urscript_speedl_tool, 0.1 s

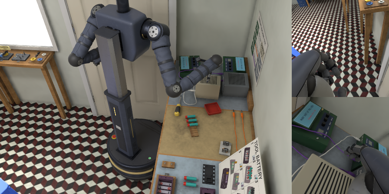R 333 1139 1400, -10 99 3, 23 -1 97, 96, tips 15 -26 115, 21 119 116, 4 120 117, -13 121 113, -28 115 94. L -464 1227 1738, -8 91 41, 98 0 19, 11, tips 17 -28 106, 18 -66 108, 7 -43 74, -10 -40 66, -21 -39 60. Base. Camera 1311, -5 68 73, 100 7 0

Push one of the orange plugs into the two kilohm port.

speedl(in_tool([0.002, -0.004, 0.011, 0.00, 0.00, 0.00]), a=5) # right
rq_move(0) # right
set_thumb([0.000, 0.000, 0.000]) # right
set_index([0.000, 0.000, 0.000]) # right
set_middle([0.000, 0.000, 0.000]) # right
set_ring([0.000, 0.000, 0.000]) # right
set_little([0.000, 0.000, 0.000]) # right
speedl(in_tool([0.000, 0.000, 0.000, 0.00, 0.00, 0.00]), a=5) # left
rq_move(224) # left
set_thumb([0.000, 0.000, 0.000]) # left
set_index([0.000, 0.000, 0.000]) # left
set_middle([0.000, 0.000, 0.000]) # left
set_ring([0.000, 0.000, 0.000]) # left
set_little([0.000, 0.000, 0.000]) # left
set_base([0.000, 0.000, 0.00])
